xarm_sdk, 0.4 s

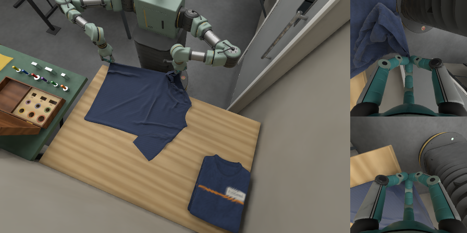R 365 -256 845, 0 0 -100, -71 71 0, 0, tips 0 -10 145, 6 4 143, -5 3 143. L 272 241 885, -26 0 -97, -68 -71 18, 0, tips 0 11 145, 6 -4 143, -5 -2 143. Base. Camera 922 414 1822, -32 -8 -94, -36 93 4
right.set_servo_cartesian([365.4, -256.2, 844.7, 179.8, 0.1, -134.9])
right.set_gripper_position(0)
right.move_thumb(0.0, -10.2, 144.8)
right.move_index(5.8, 3.9, 143.0)
right.move_middle(-5.5, 3.5, 143.3)
left.set_servo_cartesian([271.7, 241.2, 885.3, 169.3, 10.8, -46.2])
left.set_gripper_position(0)
left.move_thumb(0.0, 10.8, 144.7)
left.move_index(5.6, -4.0, 143.0)
left.move_middle(-5.3, -2.1, 142.6)
base.move(0.0, 0.0, 0.0)

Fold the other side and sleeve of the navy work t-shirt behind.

right.set_servo_cartesian([366.6, -255.8, 843.9, 179.8, 0.1, -134.9])
right.move_thumb(0.0, -3.8, 141.2)
right.move_index(-1.1, -1.0, 138.7)
right.move_middle(1.4, -0.4, 138.8)
left.set_servo_cartesian([271.8, 242.0, 869.9, 166.7, 7.7, -45.5])
left.set_gripper_position(4)
left.move_thumb(0.0, 4.3, 141.2)
left.move_index(-1.4, 0.2, 138.7)
left.move_middle(1.6, 1.2, 138.6)
base.move(-0.1, 0.0, 0.0)
